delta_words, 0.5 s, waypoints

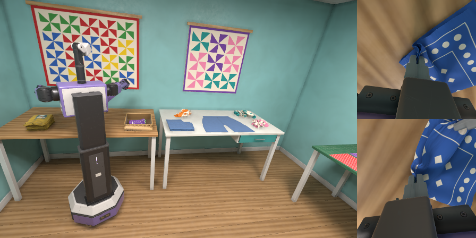R -810 849 1699, -19 98 -8, -82 -12 56, 4. L -932 847 1676, 5 100 -2, 44 0 90, 4. Base. Camera 881, 4 39 92, 100 -9 0

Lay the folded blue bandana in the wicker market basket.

R right 7 down 9 away 3 tipnear 2 ccw 4 tipleft 1 close 4 L right 16 down 8 near 4 tipnear 2 ccw 2 tipleft 3 open 2 B500500500
